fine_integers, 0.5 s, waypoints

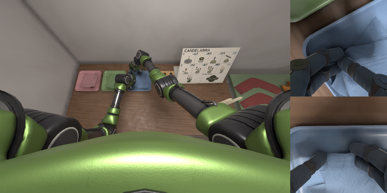R 636 85 22, 4 -2 -100, 8 -100 2, 35, tips 0 -26 145, 12 23 146, -12 29 147. L 508 108 22, 1 -1 -100, 84 -54 2, 0, tips 0 7 145, 12 -2 146, -12 -1 146. Base. Head 0 69. Camera 89 1 856, 36 0 -93, 0 -100 0
63627,8455,2246,31197,1330,547,3479,0,-2551,14549,1152,2331,14622,-1152,2946,14652,50819,10836,2205,27449,14978,110,0,0,658,14460,1151,-237,14573,-1151,-134,14582,0,0,0,-16,11994

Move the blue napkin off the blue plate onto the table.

63227,8656,3046,31153,2034,510,3270,0,-2537,14579,1152,2303,14660,-1152,2471,14732,50834,10858,2114,27463,15170,180,47,0,-2400,12408,1152,2076,13109,-1152,2308,13102,4,-47,2,-21,11991
